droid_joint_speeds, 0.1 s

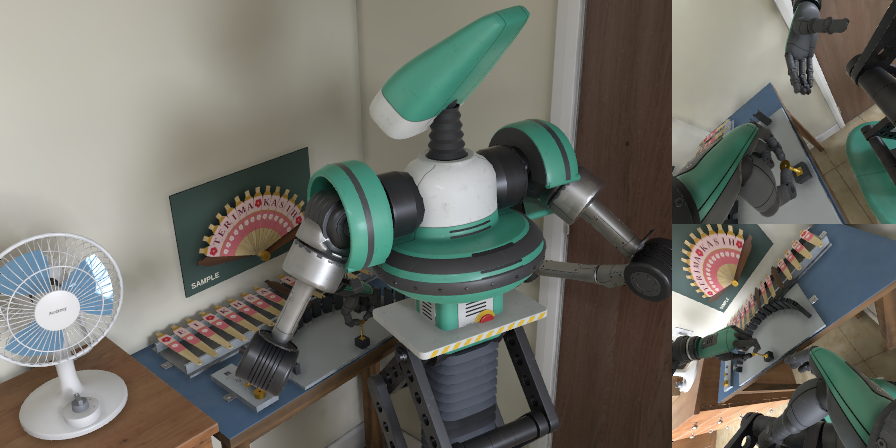R joints -55 24 5 134 80 -49 25, 180 -85 108, -17 96 -23, 85 2 -53, 96, tips 15 -12 123, 21 106 124, 4 106 125, -13 107 122, -28 104 102. L joints -3 36 -31 126 46 -68 -31, 283 57 63, -1 0 -100, -29 96 0, 5, tips 18 -32 107, 18 -60 108, 7 -43 68, -9 -41 62, -21 -40 55. Torso joints 337. Base. Camera -1054 721 1015, 82 -38 -42, -44 -90 -6

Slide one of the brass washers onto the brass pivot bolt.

[0.00, 0.00, 0.00, 0.00, 0.00, 0.00, 0.00, 0.00, 0.000, 0.000, 0.000, 0.000, 0.000, 0.000, 0.000, 0.000, 0.000, 0.000, 0.000, 0.000, 0.000, 0.000, 0.000, 0.00, -0.01, -0.01, -0.03, -0.01, 0.02, -0.02, 0.99, 0.000, 0.000, 0.000, 0.000, 0.000, 0.000, 0.000, 0.000, 0.000, 0.000, 0.000, 0.000, 0.000, 0.000, 0.000, 0.000, 0.000, 0.000, 0.00]
